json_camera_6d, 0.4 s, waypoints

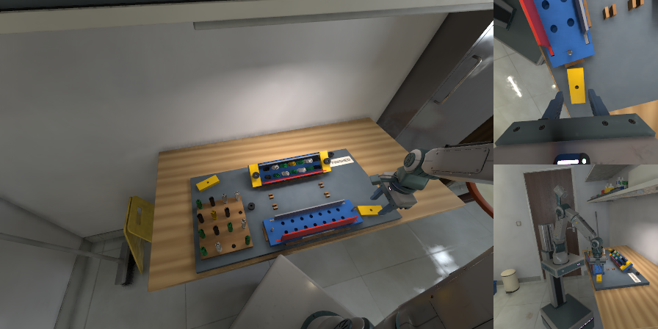R 465 142 650, 0 64 77, -2 -77 64, 48. Base. Head 40 50. Camera 671, 0 -64 -77
{"arm": {"position": [0.465, 0.142, 0.650], "rotation": [-1.000, 0.015, -0.014, -0.021, -0.766, 0.643], "gripper": 0.048}, "base": [0.000, 0.000, 0.000], "head": [0.699, 0.877]}

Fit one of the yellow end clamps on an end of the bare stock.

{"arm": {"position": [0.465, 0.170, 0.686], "rotation": [-1.000, 0.014, -0.011, -0.018, -0.766, 0.643], "gripper": 0.048}, "base": [0.000, 0.000, 0.000], "head": [0.699, 0.877]}
